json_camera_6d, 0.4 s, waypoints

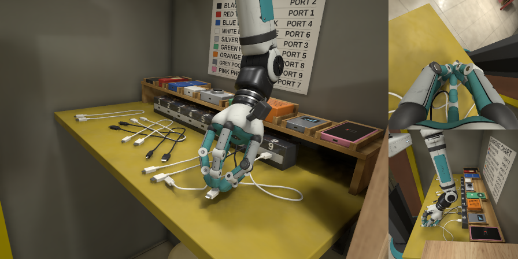R 44 94 486, -38 89 -27, -69 -8 72, 8, tips 0 -12 146, 9 -3 146, 6 10 146, -7 11 146, -12 -5 146. Base. Camera 300, 5 -94 -34
{"arm": {"position": [0.044, 0.094, 0.486], "rotation": [-0.614, -0.453, -0.646, -0.694, -0.079, 0.716], "gripper": 0.008, "thumb": [0.000, -0.012, 0.146], "index": [0.009, -0.003, 0.146], "middle": [0.006, 0.010, 0.146], "ring": [-0.007, 0.011, 0.146], "little": [-0.012, -0.005, 0.146]}, "base": [0.000, 0.000, 0.000]}

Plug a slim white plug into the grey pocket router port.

{"arm": {"position": [0.046, 0.084, 0.484], "rotation": [-0.676, -0.494, -0.547, -0.577, -0.106, 0.810], "gripper": 0.000, "thumb": [0.000, -0.010, 0.145], "index": [0.006, -0.002, 0.144], "middle": [0.004, 0.007, 0.144], "ring": [-0.006, 0.007, 0.144], "little": [-0.009, -0.003, 0.145]}, "base": [0.000, 0.000, 0.000]}
